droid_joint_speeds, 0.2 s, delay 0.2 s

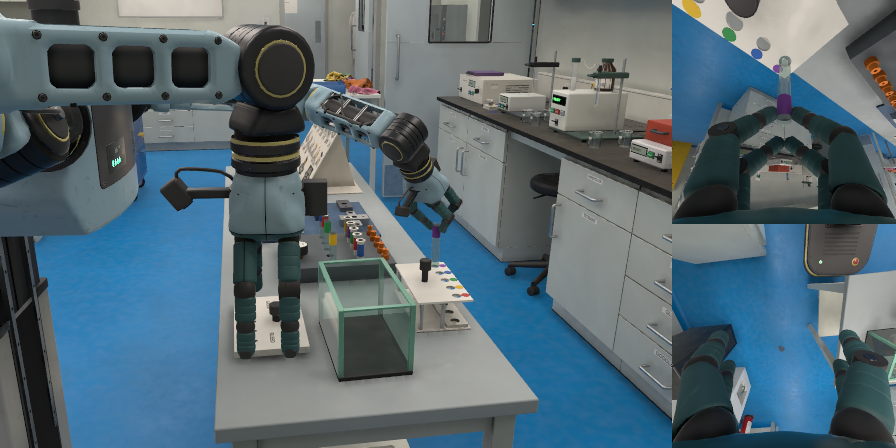R joints 23 109 -15 124 -71 87 117, 350 -383 279, 0 0 -100, 0 100 0, 112, tips 19 -66 131, 19 66 131, -19 66 131, -19 -66 131. L joints 86 28 -99 71 53 -78 6, 659 241 157, 43 40 -81, -70 72 -2, 11, tips 19 14 131, 19 -14 131, -19 -7 129, -19 8 129. Torso joints 731. Base. Camera 375 -918 540, 6 95 -32, 100 -7 0

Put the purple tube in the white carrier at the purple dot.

[0.01, 0.00, 0.01, 0.00, 0.01, 0.01, 0.00, 0.00, 0.000, 0.000, 0.000, 0.000, 0.000, 0.000, 0.000, 0.000, 0.000, 0.000, 0.000, 0.000, -0.01, -0.05, -0.18, -0.08, 0.05, 0.15, 0.09, 1.00, 0.000, 0.000, 0.000, 0.000, 0.000, 0.000, 0.000, 0.000, 0.000, 0.000, 0.000, 0.000, -0.006, 0.000, 0.000, 0.00]
